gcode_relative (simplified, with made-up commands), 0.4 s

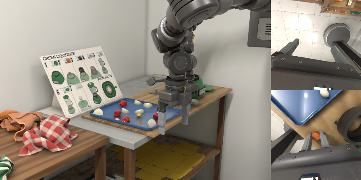R 395 -135 27, 0 0 -100, 76 -64 -1, 27. L 321 401 134, 1 0 -100, -38 -93 -1, 110. Camera 77 1417 534, 33 -90 -26, -94 -35 1

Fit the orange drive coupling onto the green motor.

T1 G91 G1 X0.2 Y-0.3 Z5.9 A0.0 B0.0 C0.0 S12.7
